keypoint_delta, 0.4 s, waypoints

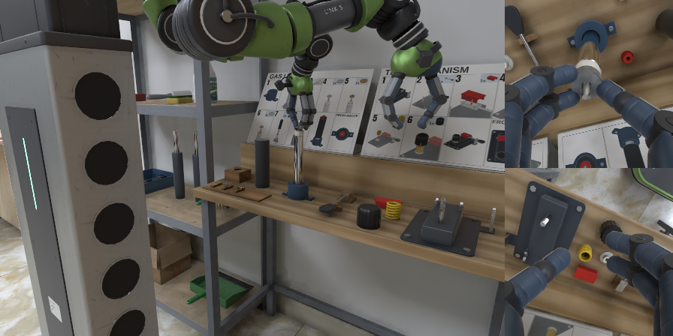R 315 73 659, 0 100 0, -99 0 15, 30, tips 0 -24 145, 12 23 147, -12 23 147. L 138 113 963, 2 100 -3, -47 3 88, 14, tips 0 15 144, 12 -18 146, -12 -14 146. Base. Camera 337, 0 24 97, 100 1 0

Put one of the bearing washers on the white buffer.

R500500500505500500496500501t500500500i500500500m500500500 L499512500508499489495499513t500492497i500509497m500505498 B500500500
